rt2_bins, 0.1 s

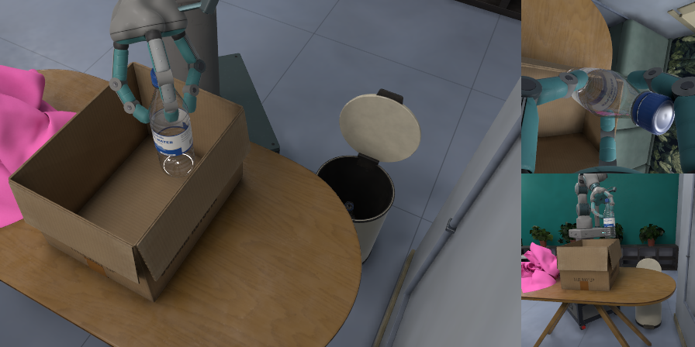R 671 -150 1008, 63 3 -78, 42 -85 31, 60, tips 0 -39 179, 33 19 177, -37 20 178. Camera 1235 -194 1582, -56 20 -80, 30 95 4

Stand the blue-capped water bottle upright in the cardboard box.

0 114 120 128 129 128 124 193 128 128 128 128 128 128 128 128 128
